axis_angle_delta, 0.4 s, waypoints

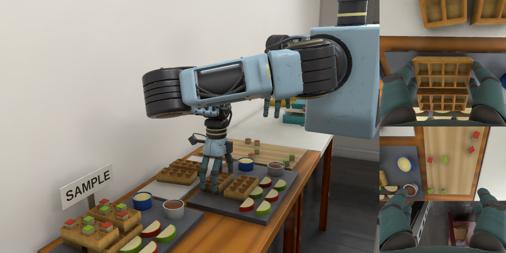R 316 -236 1041, 0 0 -100, 10 -100 0, 112, tips 19 -71 128, 19 71 128, -19 71 128, -19 -72 128. L 375 76 890, 0 1 -100, 9 -100 -1, 102, tips 19 60 132, 19 -59 132, -19 -59 132, -19 59 132. Base. Camera -127 889 1331, 57 -78 -28, -81 -58 -4

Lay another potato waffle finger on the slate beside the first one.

right position: 0.0 0.0 0.0; thumb: 0.0 0.0 0.0; index: 0.0 0.0 0.0; middle: 0.0 0.0 0.0; ring: 0.0 0.1 0.0
left position: 0.0 0.1 -0.1; rotation: -0.08 -0.90 -0.42 0.1; gripper: 10.7; thumb: 0.0 0.4 0.0; index: 0.0 -0.3 0.0; middle: 0.0 -0.3 0.0; ring: 0.0 0.3 0.0
base: 0.0 0.0 0.0
